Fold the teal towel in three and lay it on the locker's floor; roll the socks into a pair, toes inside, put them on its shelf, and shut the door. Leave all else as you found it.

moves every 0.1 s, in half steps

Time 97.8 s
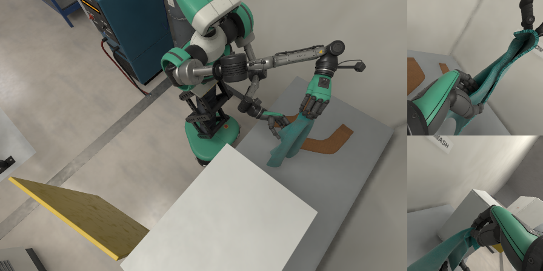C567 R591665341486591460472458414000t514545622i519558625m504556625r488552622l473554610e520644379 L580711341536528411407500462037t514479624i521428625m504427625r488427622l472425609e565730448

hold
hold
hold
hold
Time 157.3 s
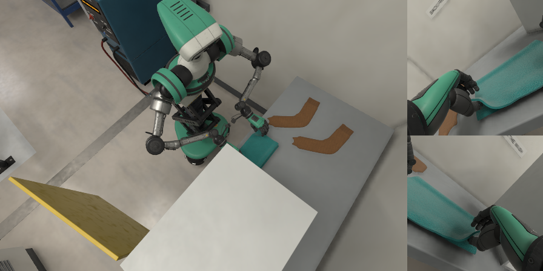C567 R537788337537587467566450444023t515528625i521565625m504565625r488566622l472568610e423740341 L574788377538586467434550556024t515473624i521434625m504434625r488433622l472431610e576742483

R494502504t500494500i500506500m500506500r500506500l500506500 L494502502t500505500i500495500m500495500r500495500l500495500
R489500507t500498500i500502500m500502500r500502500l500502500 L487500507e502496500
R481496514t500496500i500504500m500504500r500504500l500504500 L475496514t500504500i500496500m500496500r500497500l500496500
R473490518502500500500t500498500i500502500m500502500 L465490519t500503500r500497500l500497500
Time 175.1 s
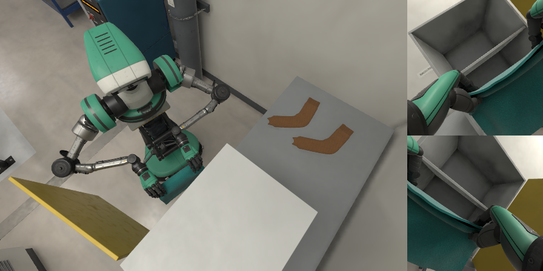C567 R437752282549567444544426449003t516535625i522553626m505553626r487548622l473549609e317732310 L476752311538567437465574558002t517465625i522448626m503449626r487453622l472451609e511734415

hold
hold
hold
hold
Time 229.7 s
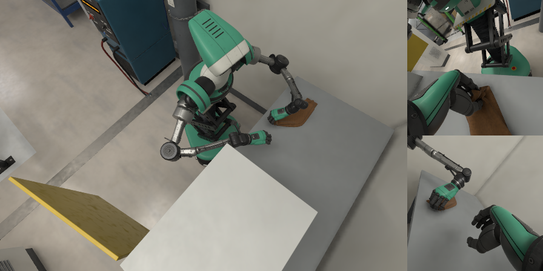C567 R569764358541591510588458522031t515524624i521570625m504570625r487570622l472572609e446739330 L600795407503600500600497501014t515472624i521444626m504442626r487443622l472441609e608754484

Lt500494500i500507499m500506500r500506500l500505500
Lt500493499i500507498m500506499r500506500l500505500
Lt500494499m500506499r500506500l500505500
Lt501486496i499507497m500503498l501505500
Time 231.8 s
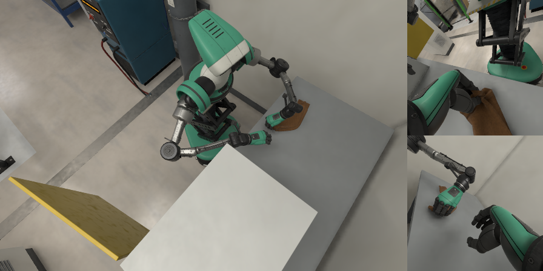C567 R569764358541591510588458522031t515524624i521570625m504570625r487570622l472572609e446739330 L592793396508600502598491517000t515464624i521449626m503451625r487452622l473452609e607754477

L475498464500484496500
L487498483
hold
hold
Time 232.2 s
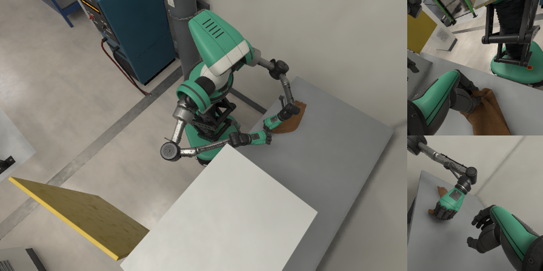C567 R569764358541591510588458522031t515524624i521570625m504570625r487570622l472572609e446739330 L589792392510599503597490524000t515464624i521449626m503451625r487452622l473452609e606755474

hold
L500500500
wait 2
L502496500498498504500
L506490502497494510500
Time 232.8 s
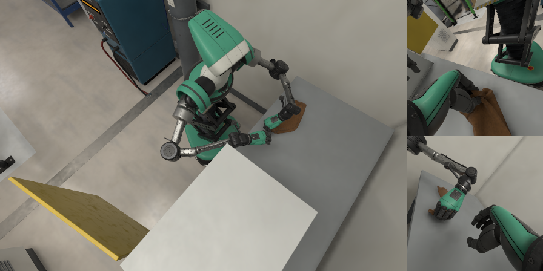C567 R569764358541591510588458522031t515524624i521570625m504570625r487570622l472572609e446739330 L589792392508600502597492524000t515464624i521449626m503451625r487452622l473452609e606755474

L510482503493488519500
L514478505490486527500
L517474507488484531500
L521474508489484533500
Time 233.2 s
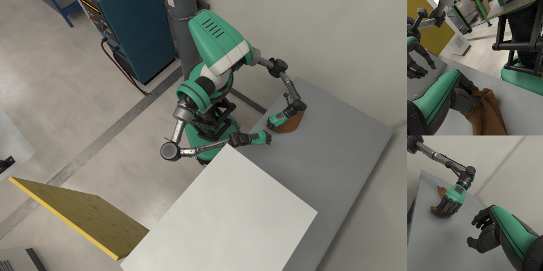C567 R569764358541591510588458522031t515524624i521570625m504570625r487570622l472572609e446739330 L591787392490599495593511534000t515464624i522449626m503451626r487452622l473452609e606756479

L529474510487486535500
L537478513485490535500
L545480514485492535500
L549482516485494535500e499504508
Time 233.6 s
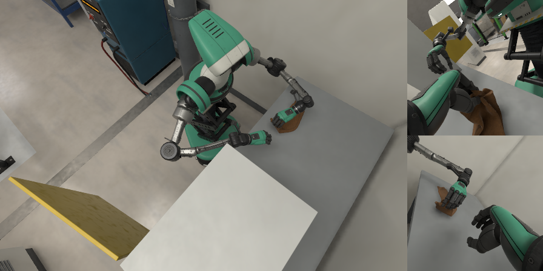C567 R569764358541591510588458522031t515524624i521570625m504570625r487570622l472572609e446739330 L598782394466593484585538538000t514463624i522449626m503451626r487452622l473452609e605759483

L554486518485496535500
L556494520484496531500
L556508520488496527500
L556522518492496523500
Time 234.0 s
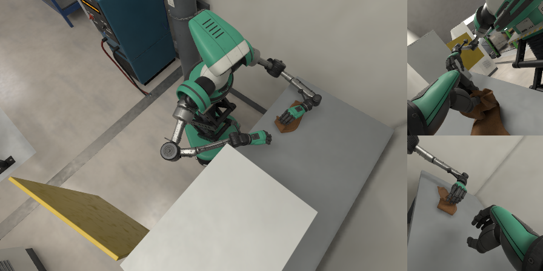C567 R569764358541591510588458522031t515524624i521570625m504570625r487570622l472572609e446739330 L608781397449582475575557535000t514463624i522449626m503450626r487452622l473452609e605760482

L556530518493498517500
L551532516493498513500
L539526513495498510500
L527518508t507457475
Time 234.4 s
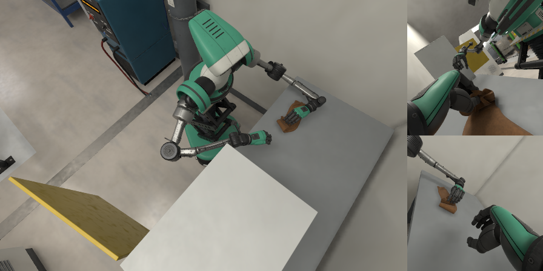C567 R569764358541591510588458522031t515524624i521570625m504570625r487570622l472572609e446739330 L618787401440574470566567533000t514463624i522448626m503450626r487452622l473452609e604760475

L512508503498500502500
L504502502500500500500
hold
hold
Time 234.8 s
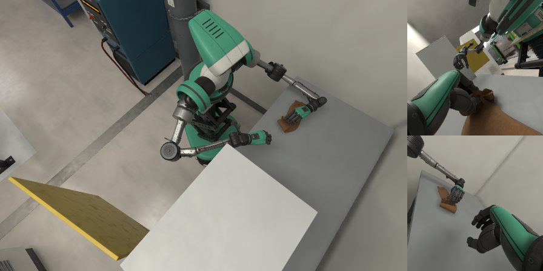C567 R569764358541591510588458522031t515524624i521570625m504570625r487570622l472572609e446739330 L619788401440574470566567533000t514463624i522448626m503450626r487452622l473452609e604759473

L500500500t506461478i496526486m502513492l499498500
Lt503476490i498513494m501504496r500494500l498493501
Lt501497499i499497499m500494499r500492500l499489500
Lt500505501i499489501m500491499r500489500l500486500
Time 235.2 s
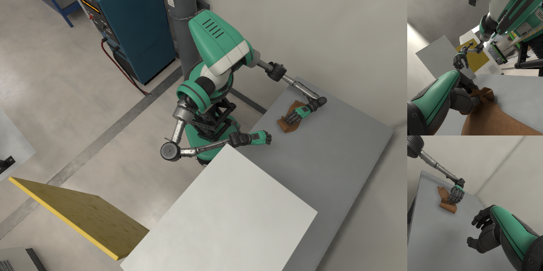C567 R569764358541591510588458522031t515524624i521570625m504570625r487570622l472572609e446739330 L619788401440574470566567533003t514462623i521444626m503444626r487446622l472443610e604759473

Lt501506501i500492499m501492499r500491500l501494499
Lt501506501i500495498l501496500
Lt500502501i500500499m500499500
Lt500501500i500501500l500499500
Lt500504500i500497500m500496500r500495500l500495500
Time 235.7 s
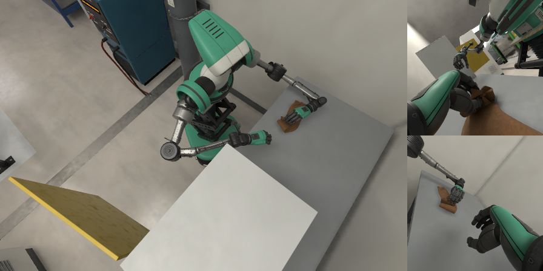C567 R569764358541591510588458522031t515524624i521570625m504570625r487570622l472572609e446739330 L619788401440574470566567533015t515468625i521438625m504439625r487439622l473437609e604759473

L502498502
L508496503502500498500t500504500i500496500m500496500l500496500
L512492503504500496500t500506500i500494500m500494500r500494500l500494500
L516484505505500490500t500504500m500496500r500496500
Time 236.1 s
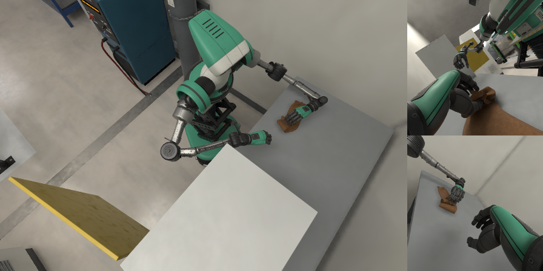C567 R569764358541591510588458522031t515524624i521570625m504570625r487570622l472572609e446739330 L621787401441575470567566534025t515473625i521433625m504433625r487433622l472431609e605758473

L519476507509500483500t500507500i500493500m500493500r500493500l500492500
L516464505512500477500t500503500i500497500m500497500r500497500l500497500
L508454501516500471500t500507500i500493500m500493500r500493500l500494500
L498448498516500469500t500503500i500497500m500497500r500497500l500498500e517468531
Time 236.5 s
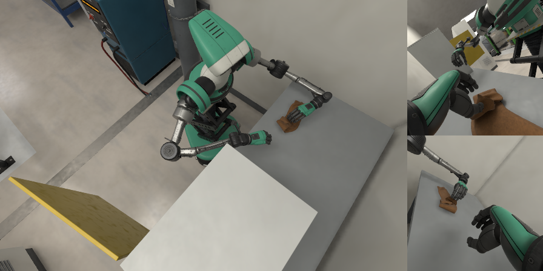C567 R569764358541591510588458522031t515524624i521570625m504570625r487570622l472572609e446739330 L624781402453585477576552539037t515479625i521427625m504427625r487426622l472424610e607754476

L490446497517500467500t500508500i500493500m500492500r500493500l500493500
L479450494517500467500t500503500i500498500m500497500r500497500l500497500
L471458490517500467500t500508500i500493500m500493500r500493500l500494500
L465466489515500467500t500503500i500497500m500498500r500497500l500497500
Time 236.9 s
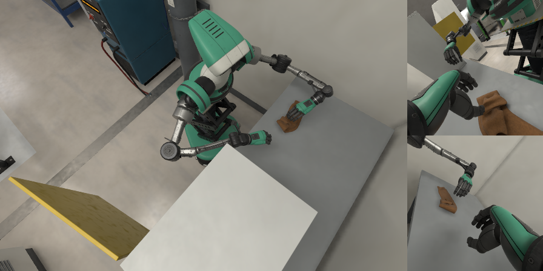C567 R569764358541591510588458522031t515524624i521570625m504570625r487570622l472572609e446739330 L621772401476596488586527544050t515486625i521421625m504420625r487420622l472418610e610748481

L461472487515500467500t500507500i500493500m500493500r500493500l500493499
L461474487517500467500t500503500i500497500m500497500r500497500l500497500
L461476487516500469500t500506500i500495500m500494500r500495499l500496500
L467480489514502475500m500497500
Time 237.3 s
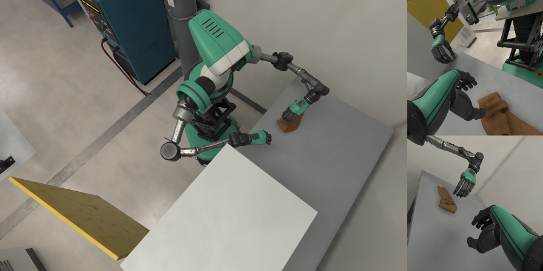C567 R569764358541591510588458522031t515524624i521570625m504570625r487570622l472572609e446739330 L615767399499600500589501545062t515492625i521415625m504414625r487414622l472412609e611744481

L475486492509500483500i500497500l500498499
L488492495505500490500
L496496498
Ll501501501
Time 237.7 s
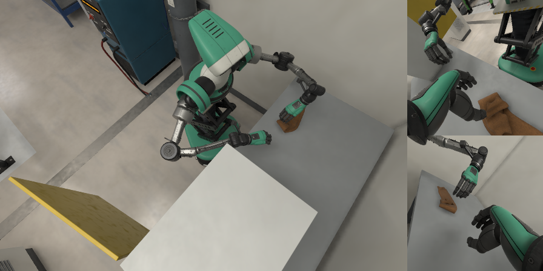C567 R569764358541591510588458522031t515524624i521570625m504570625r487570622l472572609e446739330 L612765398508600504589491545067t515495625i521412625m504412625r487412621l472410609e612742479

hold
Ll501501501
L498504500502500498500i500499500m500499500r500499500l500498499
L498514498504500494500
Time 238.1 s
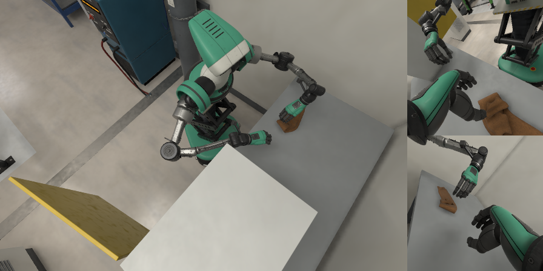C567 R569764358541591510588458522031t515524624i521570625m504570625r487570622l472572609e446739330 L612765398509600505589490545068t515495625i521412625m504412625r487412621l473411609e612742479

L497528492507500487500t500501500i500499500m500498500r500498500l499497499
L495546486510500479500
L495558484514498475500e499502484
L497564484514498473500
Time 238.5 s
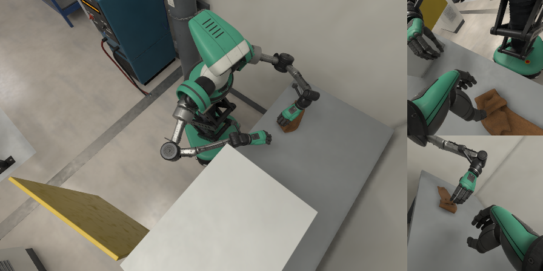C567 R569764358541591510588458522031t515524624i521570625m504570625r487570622l472572609e446739330 L611774396521597512586476544070t515495625i521411625m504410625r487410621l473410609e611743477

L499564488510498477500
L502560494507500483500
L508554501
L510548505502500496500
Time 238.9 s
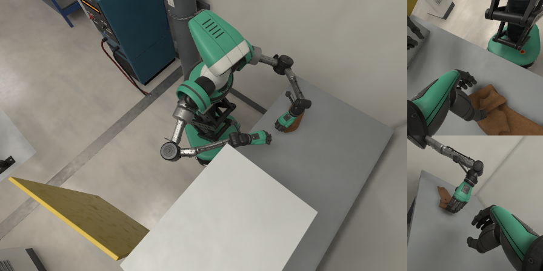C567 R569764358541591510588458522031t515524624i521570625m504570625r487570622l472572609e446739330 L612785395532593517582463543070t515495625i521411625m504410625r487410621l473410609e610745475

L508538505
L504528504
L504514502
L502506502
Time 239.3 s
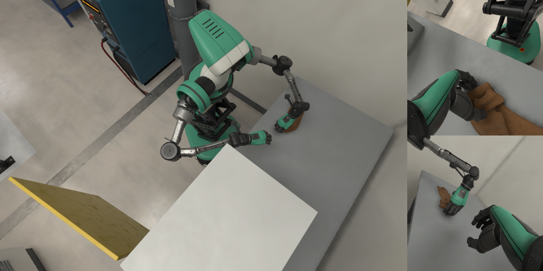C567 R569764358541591510588458522031t515524624i521570625m504570625r487570622l472572609e446739330 L614792395533593518582462543070t515495625i521411625m504410625r487410621l473410609e610748476

hold
hold
Li500501500r500503500l500501500
L500504502500500500500t501492500i500506500m500503500r500506500l500503500
L500506502t502477498i499513500m500507499
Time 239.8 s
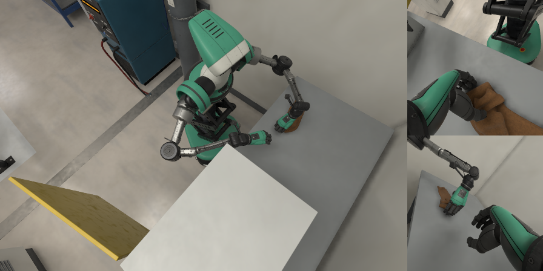C567 R569764358541591510588458522031t515524624i521570625m504570625r487570622l472572609e446739330 L614792396533593517582463543069t515495625i521411625m504411625r487411621l473413610e610748476

Lt502471496i499516499m500509499r500505500l499502499
L502504500t503462489i499523496m500515498r500508500l499505499
Lt499509501i500498500m500501501r500503500l499496499
L500502500t498512503i501496501m500498501r500505500l500499499
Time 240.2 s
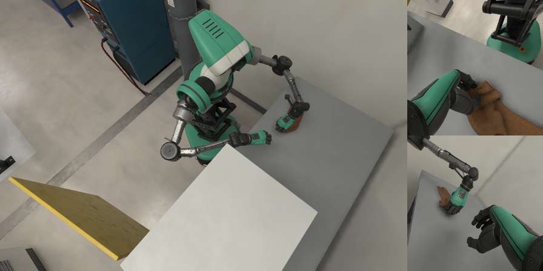C567 R569764358541591510588458522031t515524624i521570625m504570625r487570622l472572609e446739330 L614793396533593518582463543016t517460619i520433623m504424624r487420621l473419610e610748476

Lt498524505i501491502m500501501r500504500l500505499
L498502500t499509501i500498500
L500502500t500501500i500502500m500502500l500499500
L500504500t500499500i500499500m500501500r500504500l500501500
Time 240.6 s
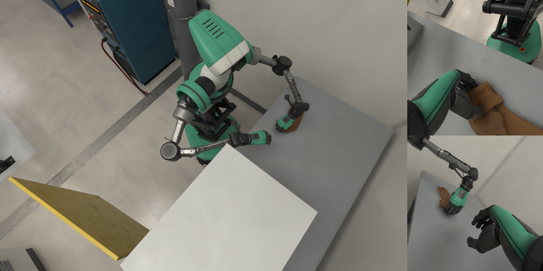C567 R569764358541591510588458522031t515524624i521570625m504570625r487570622l472572609e446739330 L614794396533593518582463543042t515482624i521426625m504424625r487424621l472421609e610748476

Lt501483497i500507499m500503499r500505500l500506500
L500504500t503468490i499515497m500508498
Lt505457481i499523494m500512497r500503500l500505500
L500502500t504468484i500519494m500512497r500504500l500505500
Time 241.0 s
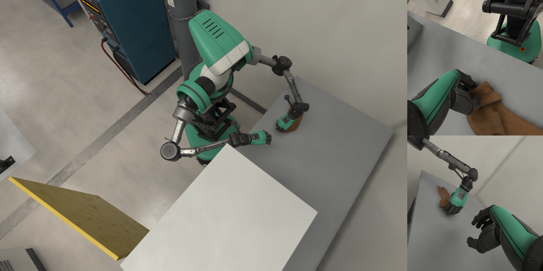C567 R569764358541591510588458522031t515524624i521570625m504570625r487570622l472572609e446739330 L614795396533593518582463543007t517456618i520437623m504432623r487429621l472427609e609748476

Lt503478489i500517494m500510498r500506500l500506500
L500502502t503478489i500519494m500509498r500506500l500506500
L500502502t503477488i499520493m500510498r500505500l500505500
L500504500t503476486i499522492m501511497r500505500l500505500
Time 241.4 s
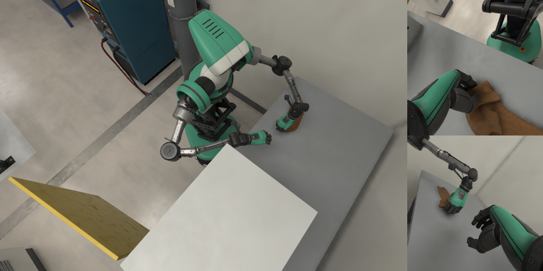C567 R569764358541591510588458522031t515524624i521570625m504570625r487570622l472572609e446739330 L614795396533593517582463543004t518454619i522436624m504435624r487435621l472434609e609749476

L500504500t503475486i498523492r500505500l500504500
Lt503474485i498523491m501511496l500503500
L500504502i498523491m500512496r501503500l500502500
Lt503473484i500524491r501503500l500502500
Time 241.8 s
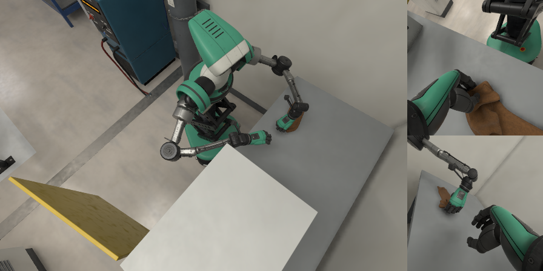C567 R569764358541591510588458522031t515524624i521570625m504570625r487570622l472572609e446739330 L614795396533593517582463543003t517455619i519437625m504437625r487439622l472438609e609749476

L502506500
Lt503472483i500525490m501512495l500502500
Lt503471483r500503500
Lm500513495
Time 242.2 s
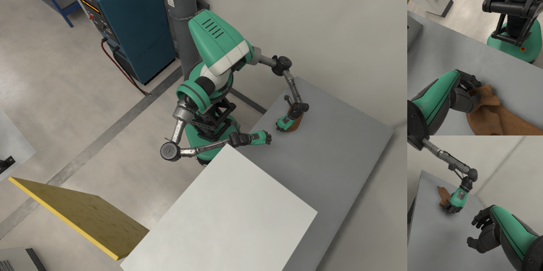C567 R569764358541591510588458522031t515524624i521570625m504570625r487570622l472572609e446739330 L614795395533593517582463543001t519456620i532442624m505437625r488441622l472441609e609749476

Lt502469482i488519492l500501500
Lr500502499
Li491522491m501514495r500502499l501502500
Li497525489m502514494r500502499
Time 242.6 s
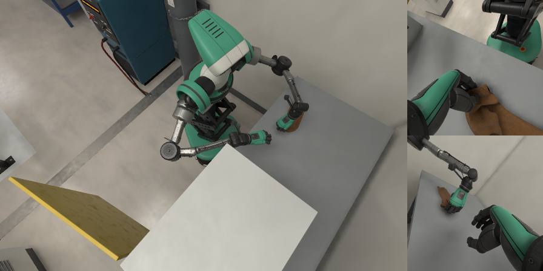C567 R569764358541591510588458522031t515524624i521570625m504570625r487570622l472572609e446739330 L614795396533593517582463543002t513455620i519439625m503437626r487443622l472442609e609749476

Lt506469481r500503500
Li502526489m502515494l500501500
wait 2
Lt508468480l500501500
Lt508467480m501515493
hold
L502502502498498504500
L504500504495494508500r500503499
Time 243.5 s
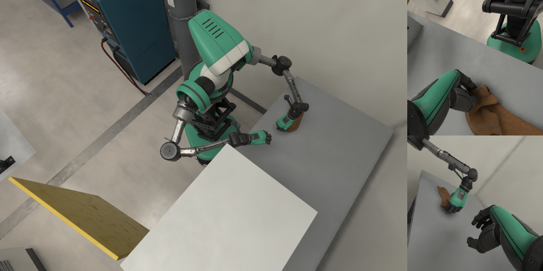C567 R569764358541591510588458522031t515524624i521570625m504570625r487570622l472572609e446739330 L614795396532593517582464544002t513455621i518439626m504438626r487444623l473444609e609749476

L508494505487490517500
L508488505484486523500
L509484507480484526500i502527488
L509482509478482528500m501516493
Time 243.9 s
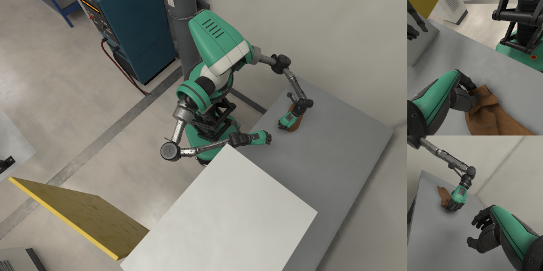C567 R569764358541591510588458522031t515524624i521570625m504570625r487570622l472572609e446739330 L615793396517598510582480553002t513455621i518439626m503437626r487444622l473444609e609750482

L509482509478482530500e497506540
L509482507478482530500e497506536
L511482509478482530500
L511484511478482530500
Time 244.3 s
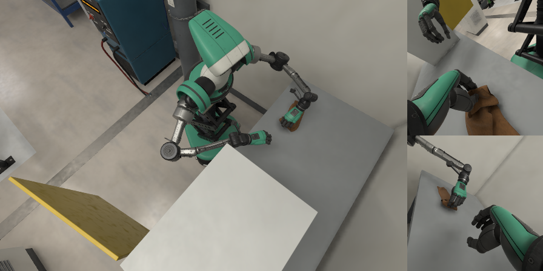C567 R569764358541591510588458522031t515524624i521570625m504570625r487570622l472572609e446739330 L615789398496600495576506565001t513454620i519439626m503437626r487444622l473444609e608752490

L516484519478484528500
L520484524476488528500
L525484534474490528500l500501500
L529484540472490526500
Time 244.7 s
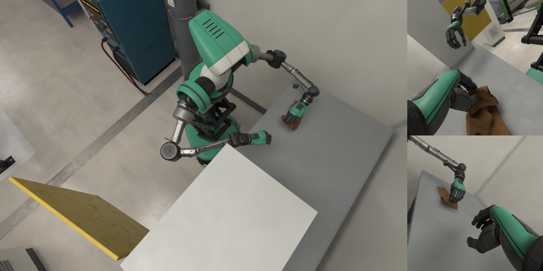C567 R569764358541591510588458522031t515524624i521570625m504570625r487570622l472572609e446739330 L618786401480596480568528568001t513454620i519439626m503437627r487444623l473444609e606755497

L534488543470490526500
L536492545470492526500
L536502547472492526500
L538514549472494524500e487516513
